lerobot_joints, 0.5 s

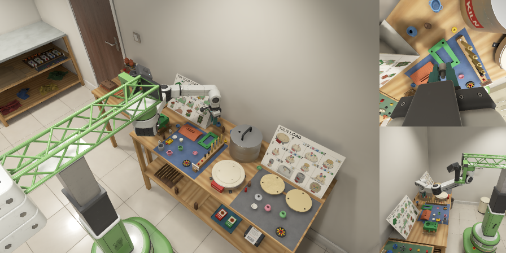R joints -39 79 95 80 -80 -83 -17, 861 -40 984, 0 0 -100, -43 -90 -1, 19. Torso joints 524. Base. Camera -230 -868 2305, 51 50 -71, 67 -74 -4
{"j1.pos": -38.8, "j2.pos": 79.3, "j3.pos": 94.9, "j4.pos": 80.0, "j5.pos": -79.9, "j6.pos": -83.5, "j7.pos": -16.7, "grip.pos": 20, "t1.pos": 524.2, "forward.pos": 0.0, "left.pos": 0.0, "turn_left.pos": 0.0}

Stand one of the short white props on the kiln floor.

{"j1.pos": -35.5, "j2.pos": 77.0, "j3.pos": 97.2, "j4.pos": 96.5, "j5.pos": -76.0, "j6.pos": -84.4, "j7.pos": -31.8, "grip.pos": 12, "t1.pos": 524.4, "forward.pos": 0.2, "left.pos": -0.2, "turn_left.pos": 0.0}
